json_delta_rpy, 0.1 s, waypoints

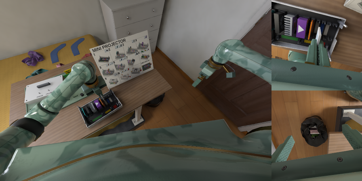R 400 -442 980, 0 0 -100, -56 83 0, 110. L 403 167 937, 0 0 -100, 47 -88 0, 3. Base. Head -8 60. Camera 100 -9 1465, 49 -7 -87, -13 -99 0

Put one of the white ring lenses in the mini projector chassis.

{"right": {"position": {"x": 0.2, "y": 0.2, "z": 0.0}}, "left": {"position": {"x": -0.7, "y": -0.9, "z": -45.6}, "grip": 0.00}, "base": {"forward": 0.1, "left": -0.1, "turn_left": 0.0}}
